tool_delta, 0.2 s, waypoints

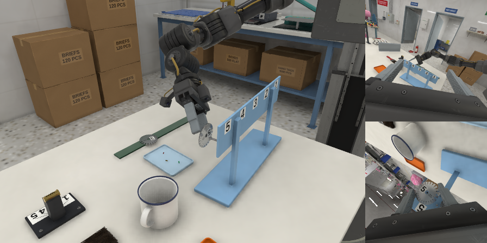R 37 342 558, 21 55 -81, 42 70 58, 59. L 506 61 539, -97 7 24, 24 -7 97, 110. Camera 496, -1 49 87, 100 2 0

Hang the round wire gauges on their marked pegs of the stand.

R501500498500500499497 L500500500
